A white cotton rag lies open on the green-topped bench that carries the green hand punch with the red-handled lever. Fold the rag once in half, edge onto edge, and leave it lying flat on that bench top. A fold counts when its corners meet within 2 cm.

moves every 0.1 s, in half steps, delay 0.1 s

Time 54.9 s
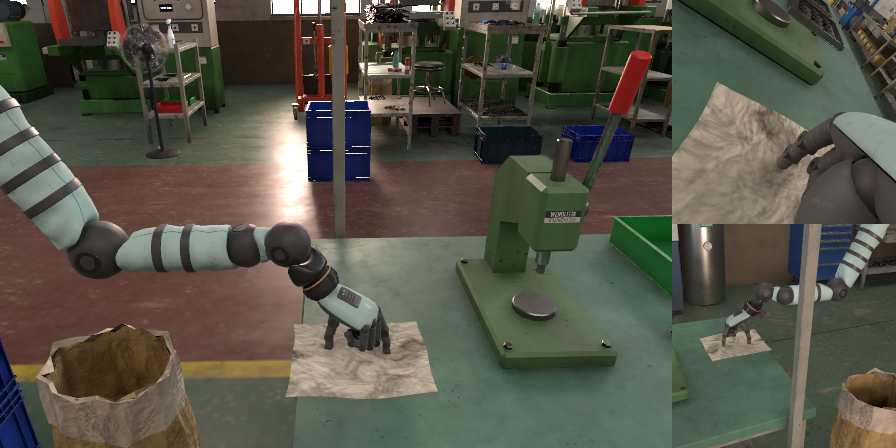C525 R510645430502600500598498478063t515491623i525595627m505544575r489540566l473537560e400598437

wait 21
R490510501
R488506502t500509503
R485484501500500500500t500507502i500497500
R485460501502502493500t500507501i500497499
R478452499502504482500t500507500i500497499
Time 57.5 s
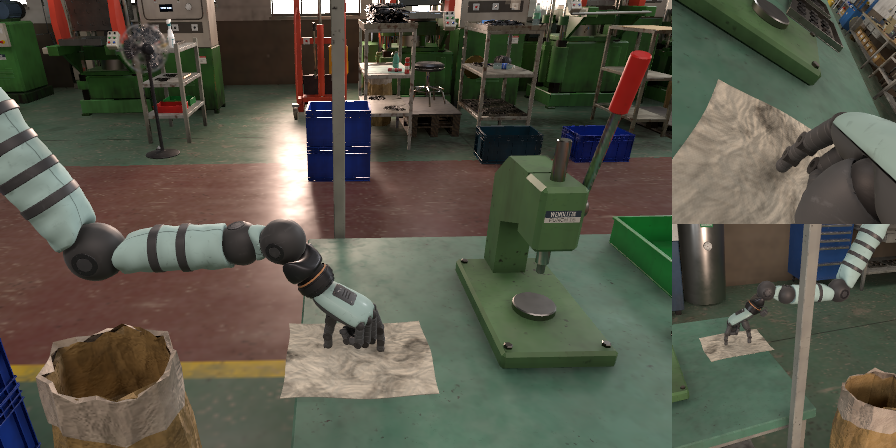C525 R508642430503600500597497478054t516498625i525591627m505544575r489540566l473537560e398599438

R467462497503504471500t499508499i499494499
R449474486503506467500t499510500i499492500
R439482473505506466500t499510500i499490500
R434486462504506465500t500510500i499490500
R428490458504506465500t500509500i499494500
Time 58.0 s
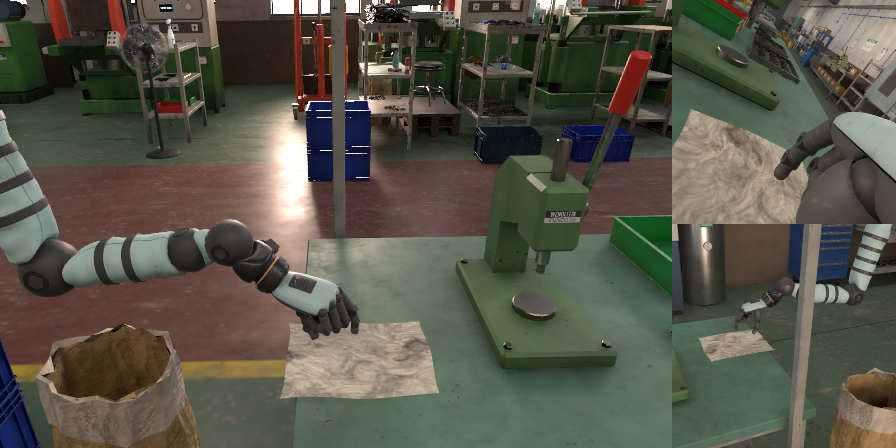C525 R497633426530595502592471473036t515512625i524581626m505544575r489540566l473537560e378606436

R430494463504506465500i499496500
R439496471504506465500t500501500i500497500
R452504485504506465500t500501500
R462512494504506465500t501510498i499486497m500500498r500500499l500500498
R468524499504506465500t500501500i500499500m500500499r500500501l500500499
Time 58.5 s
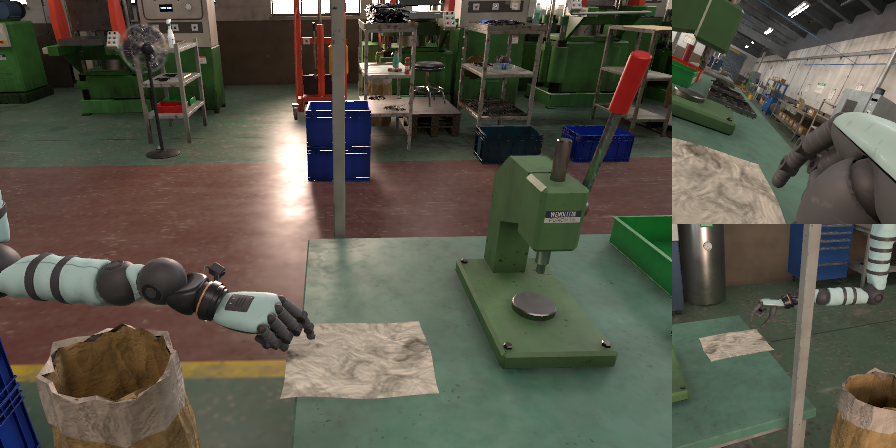C525 R483632419557582503578447467026t515518625i523574626m505544575r489540566l473537560e350608438

R472532499504506465500t500499500r500500501
R475548500505506466500m500500501
R478562499505506471500
R489562500502504482500r500500499
R502552499
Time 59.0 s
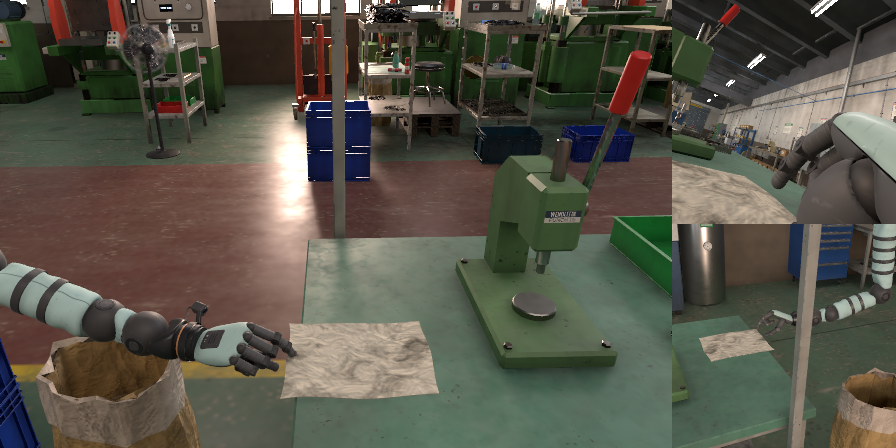C525 R476642419580560502556427460024t515519624i523573626m505544574r489540567l473537559e342607439

R504530501499500498500
hold
R500502500
hold
R504500501
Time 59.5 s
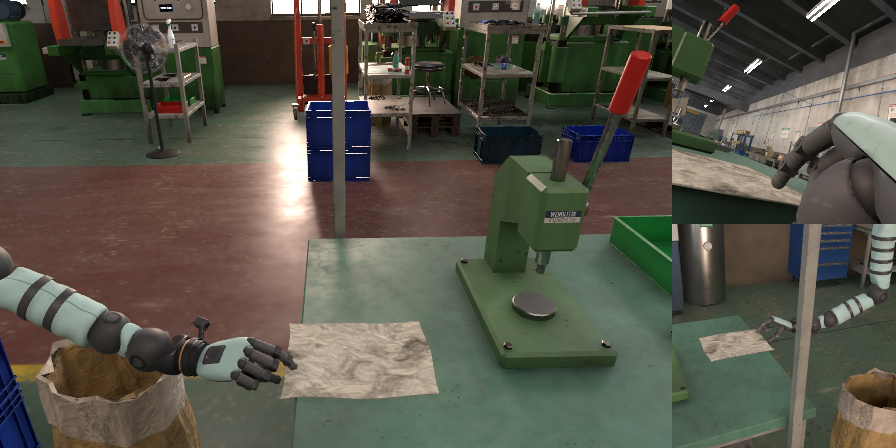C525 R476649419582558502553426460024t515519624i523573626m505544574r489540566l473537559e345608439

R515500501502500499500
R530500500t500502500i500497500
R534498499t500505500i499494500
R527498499t500505500i499493500
R513496500t500505500i499493500
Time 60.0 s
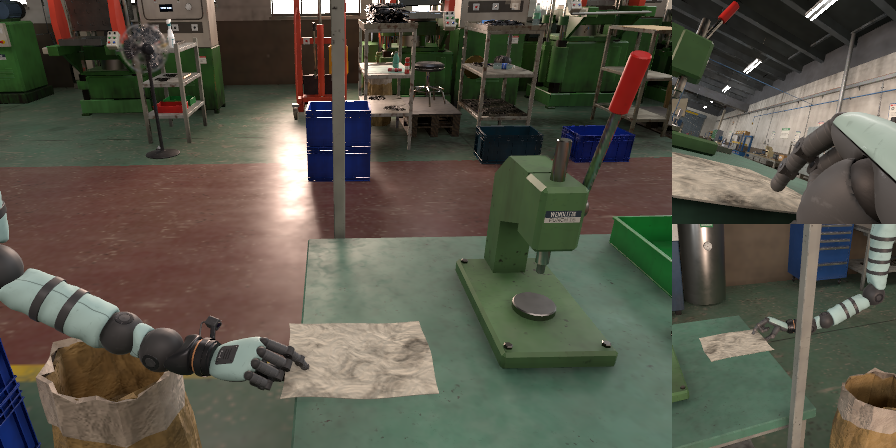C525 R482649419582557502553426459019t515522624i522569626m505544574r489540566l473537559e350608438

R504490501t500504500i499493500
R500488500t500499500i499493500
R500488500i499493500
R502486499i499493500
R502488499i499493499
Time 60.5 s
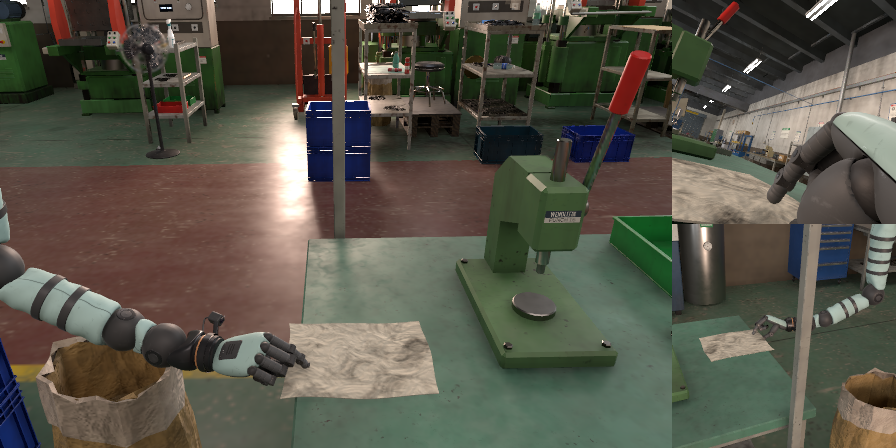C525 R483646419582557502553426459014t515523625i521558626m505544574r489540566l473537559e351608438

R502488499i499492499
R503488501i499493499
R503492501i500494499
Rt501505499i500498499
R504500501t501510499i500495498m500500498r500500498l500500499
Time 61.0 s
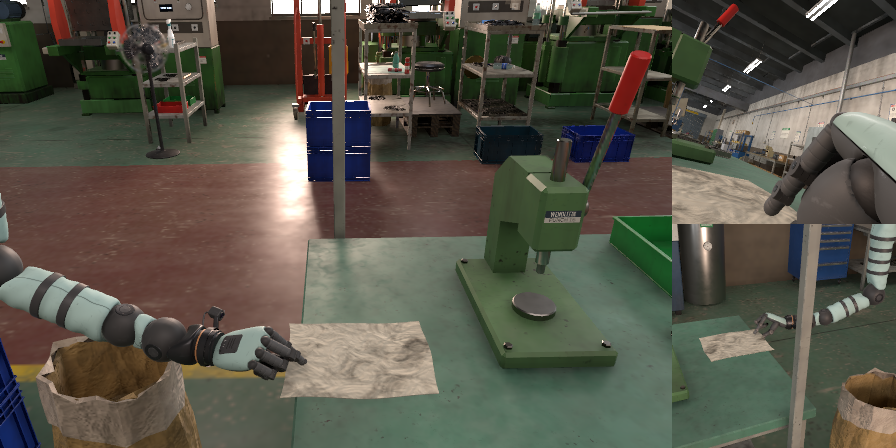C525 R484644419582558502553426459010t514521625i520548625m505544574r489540566l473537559e350608438

Rt501511498i500495498m500500497r500500497l500500497
Rt501510499m500500497r500500497
Rt501510499m500500497r500500497l500500498
R508496497i500501500m500500497r500500497l500501498
R508494497500500500500i500499500m500500497r500501498
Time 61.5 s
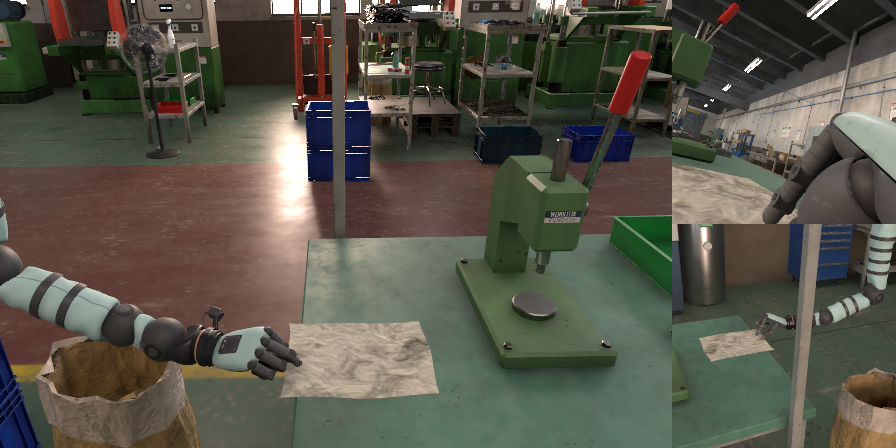C525 R483644419581558502554426459002t514526625i520541622m505544570r489540562l473538556e350608438

R512482498500500511500t501510498m500500497r500501498l500501498
R516468498499500522500
R522460501499500528500m500500498r500501499
R524458502499500532500
R520462503499500534500t502506499i500501500
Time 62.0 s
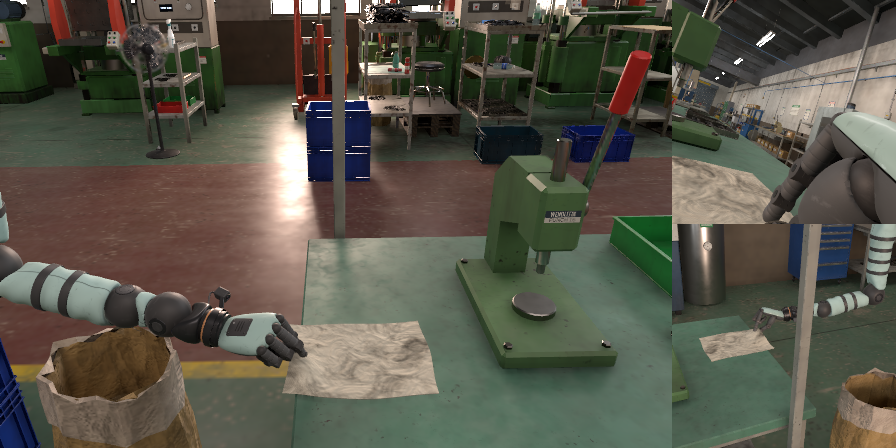C525 R486638419570571502566437460000t514530624i520542622m505544567r488541559l473539554e350608438

R520464503499500534500m500500501r500500501
R527462503499500532500l500500501
R530462502497500535500
R535464504497498535500m500500501
R540466505497498535500
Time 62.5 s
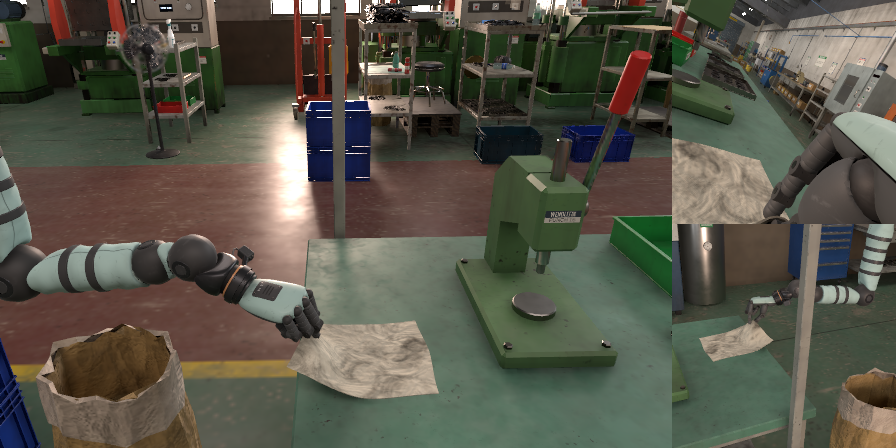C525 R492628420544590501583460461000t514531624i520544623m505544567r488542560l473539555e363608436

R540474505497498535500i500497499
R542480504499500534500t502505499
R544486504499500534500i500496499m500500499l500500499
R549488506499500534500r500500499
R558492507499500534500t502506499
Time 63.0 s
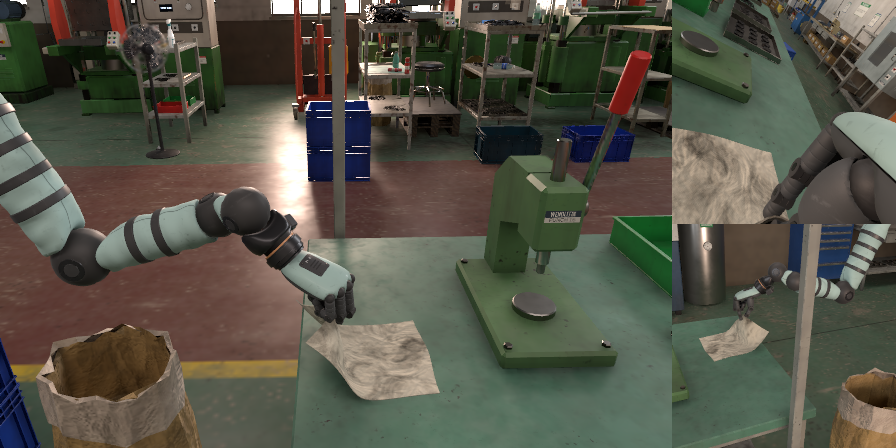C525 R502623421517599501591485462000t514531624i520544623m505544568r488542560l473539555e392602438

R567496508499498532500
R571508503497494527500
R572522500498490518500
R563532499500488511500
R551530499500488506500
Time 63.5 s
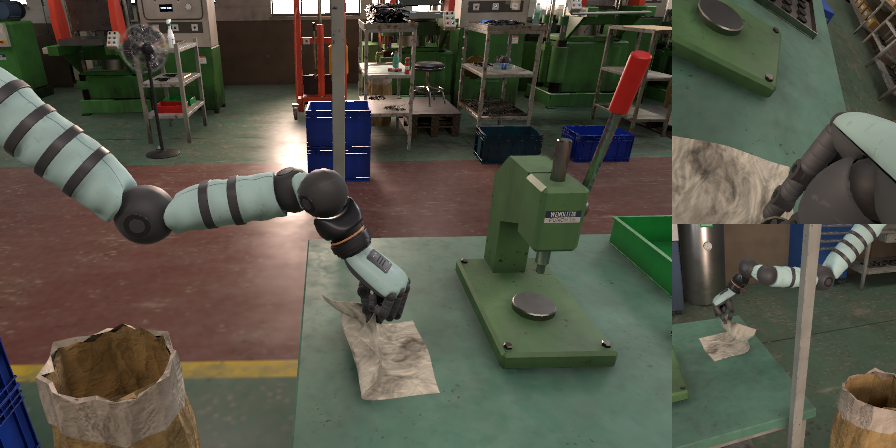C525 R521625422489599500594510467000t514531624i520543623m505544567r488542559l473539554e421583440

R528520501501492502500
hold
Rt501505499i500498499
Rt501504499
Rr500500501
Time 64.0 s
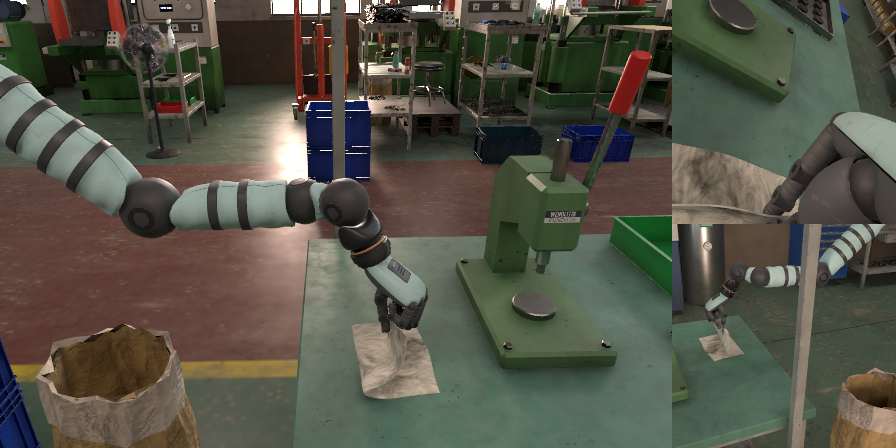C525 R526628422487599499595512472000t514531624i520544623m505544567r488542559l473539554e426579437

R500500500m500500501l500500501
hold
hold
hold
hold
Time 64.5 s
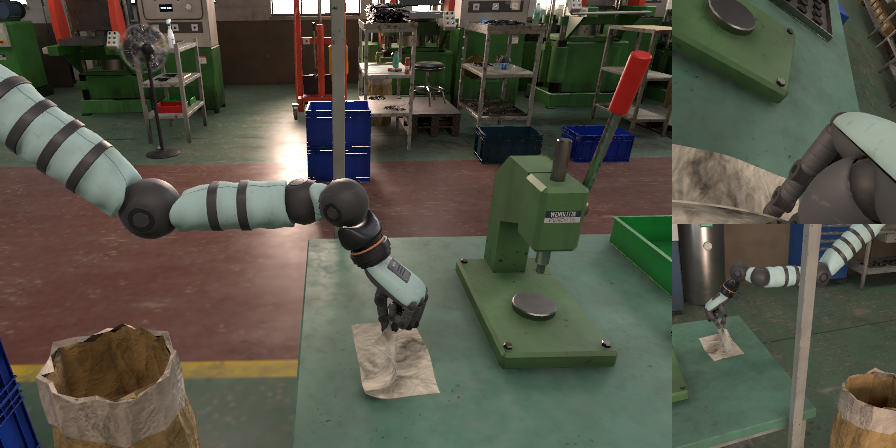C525 R526628422487599499595512472000t514531624i520543623m505544568r488542560l473539555e425579437

hold
hold
hold
hold
hold
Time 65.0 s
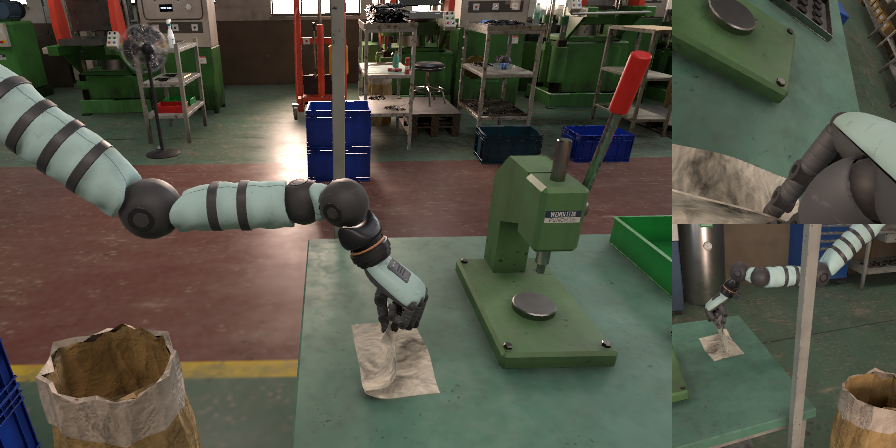C525 R526628422487599499595512472000t514531624i520543623m505544568r488542560l473539555e425579437

hold
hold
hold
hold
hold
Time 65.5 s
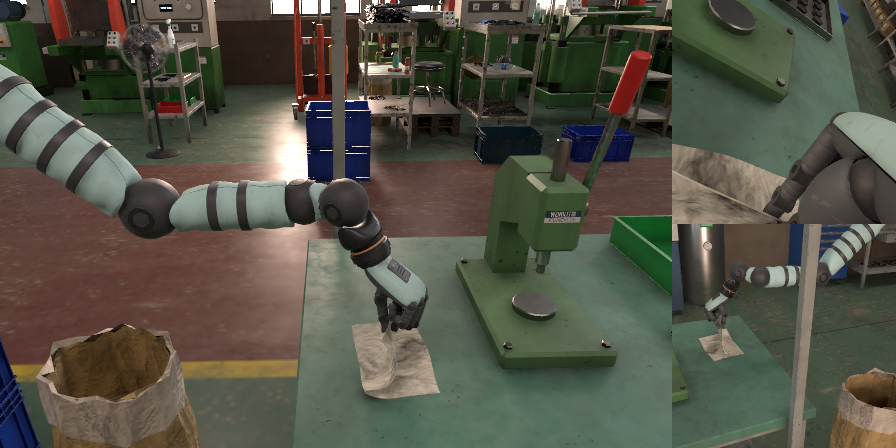C525 R526628422487599499595512472000t514531624i520543623m505544568r488542560l473539555e425579437

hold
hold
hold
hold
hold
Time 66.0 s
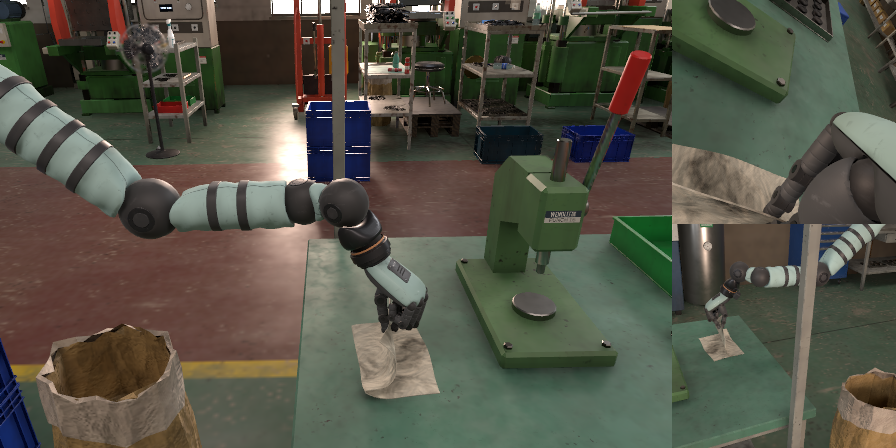C525 R526628422487599499595512472000t514531624i520543623m505544568r488542560l473539555e425579437

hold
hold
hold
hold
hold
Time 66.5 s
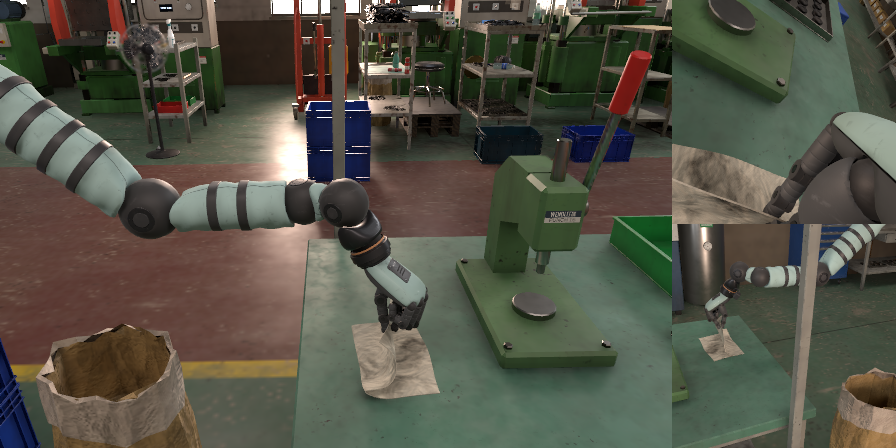C525 R526628422487599499595512472000t514531624i520543623m505544568r488542560l473539555e425579437

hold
R509514497501498496500
R520528495501496491500
R519536493500494489500
R519538493502492487500
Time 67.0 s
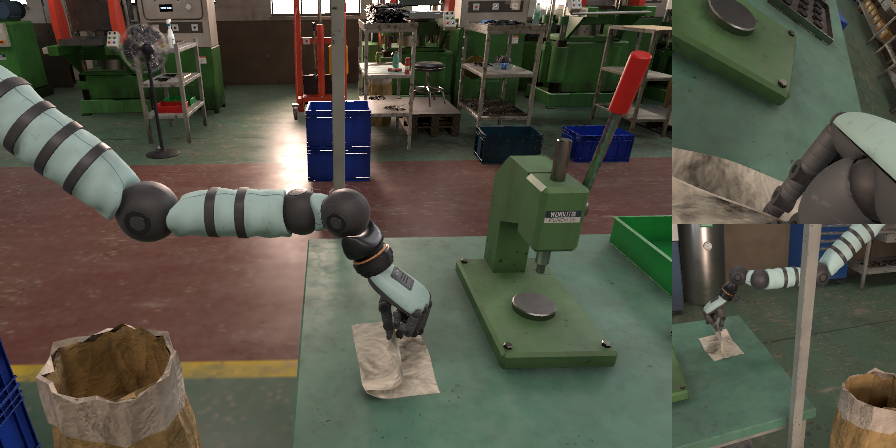C525 R528632422491600499596508473000t514531624i520543623m505544568r488542560l473539555e425580436

R514538491502488487500
R511536490502484489500t502505499
R508532493503482490500t502506499i500498499
R506524492502484493500i500497499m500500499l500500499
R502514495501490496500i500498499
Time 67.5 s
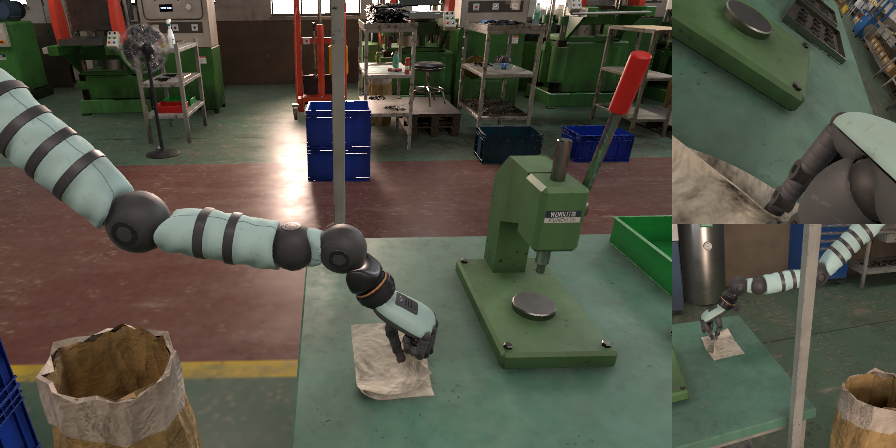C525 R532642420501600500599499487000t514531624i520543623m505544568r488542560l473539555e422582430

R502504499t502505499
Ri500498499
Rm500500501l500500501
hold
hold
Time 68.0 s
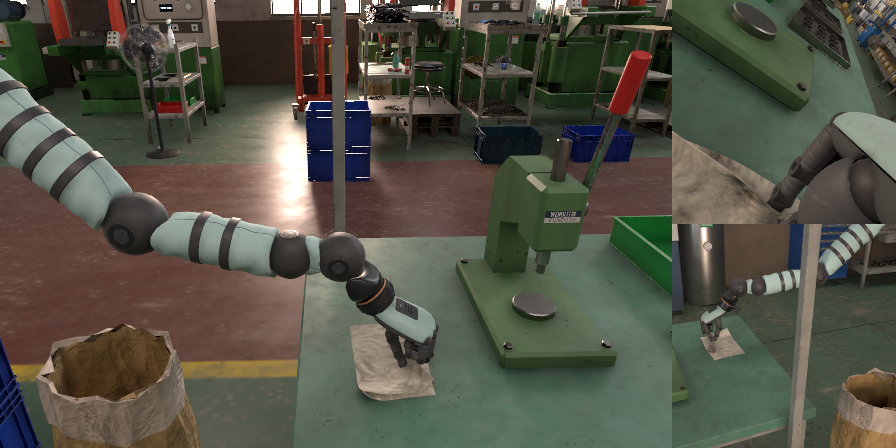C525 R532643419503600500599498490000t514532624i520545624m505544567r488542560l473539554e422582428

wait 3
R502500499t501502499i500499500m500500501r500499501
R504500501t501497500i501510503m500500503r500499503l500499502
R508500499t501491500i502523503m500500505r500499505l500499504
R509500501t501489500i503526502m500500505r500499505l500499504
R511500500i501518499
